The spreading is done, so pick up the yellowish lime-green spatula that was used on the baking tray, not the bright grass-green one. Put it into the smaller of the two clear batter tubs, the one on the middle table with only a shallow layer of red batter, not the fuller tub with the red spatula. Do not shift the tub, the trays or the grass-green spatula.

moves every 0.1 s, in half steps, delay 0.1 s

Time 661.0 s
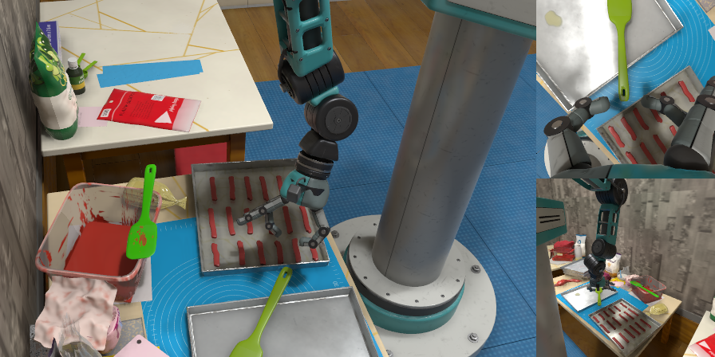C542 R519692426477589459408494538032t500476608i519586609m500523609r481586609

R497544499530502489500
R496544497532502488500
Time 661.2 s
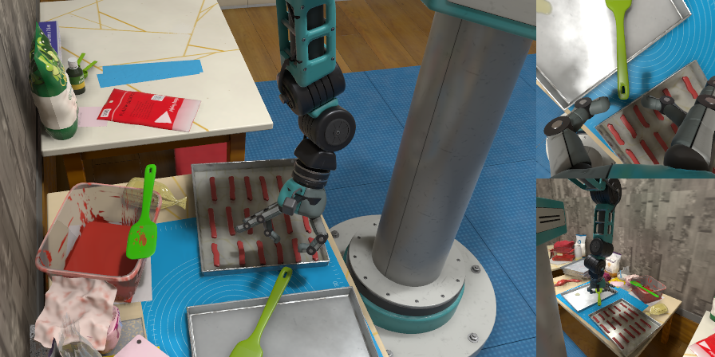C542 R519696425480592466408494538032t500476608i519586609m500523609r481586609

R496544497530502489500
R497546499524502490500
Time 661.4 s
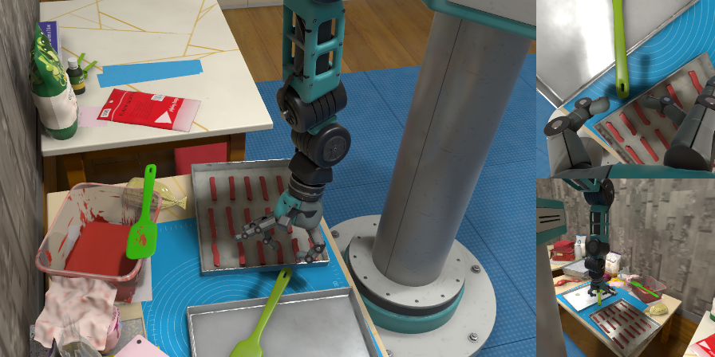C542 R519701425484596477408493537032t500476608i519586609m500523609r481586609

R500550500519502493500
R499546498512500496500
